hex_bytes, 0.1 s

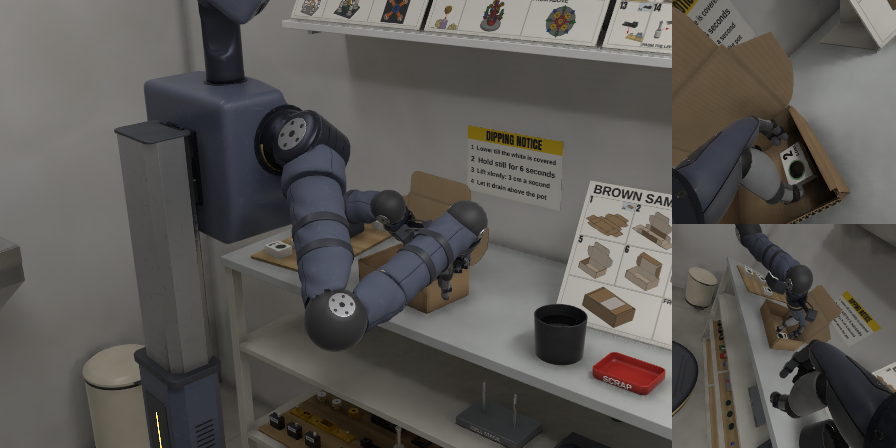R 171 716 1528, 0 99 14, -7 -14 99, 12, tips 16 28 125, 15 66 125, 7 44 74, -10 40 66, -21 39 60. L 172 831 1818, 0 100 0, -76 0 -65, 69, tips 15 -5 125, 24 -89 126, 7 -88 125, -10 -40 63, -21 -39 57. Base. Camera 878, -2 36 93, 100 4 0

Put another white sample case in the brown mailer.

800800800800800800DD88008008008008008008008008008008008008008008007C680B72C800800800476800800800800800800800800800800800800800800800800800800
